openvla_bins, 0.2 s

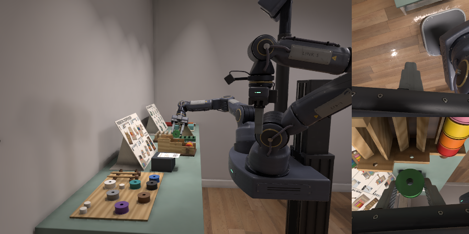R 6 102 1536, -21 79 -57, 98 16 -15, 49. L 237 36 670, 1 99 13, 43 -12 89, 0. Base. Camera 444, 0 -99 -13

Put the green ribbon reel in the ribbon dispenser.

128 130 131 126 129 129 90 128 128 128 128 128 128 1 128 128 128
